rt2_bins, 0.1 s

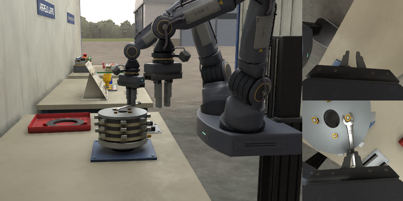R 449 -150 1001, 2 -2 -100, 72 -69 3, 12. L 377 318 1087, 0 1 -100, 86 51 0, 21. Base. Camera 526 1374 1289, -10 -98 -18, -99 11 0

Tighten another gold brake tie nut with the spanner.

0 130 127 129 128 128 128 254 128 128 128 128 128 128 206 128 128 128
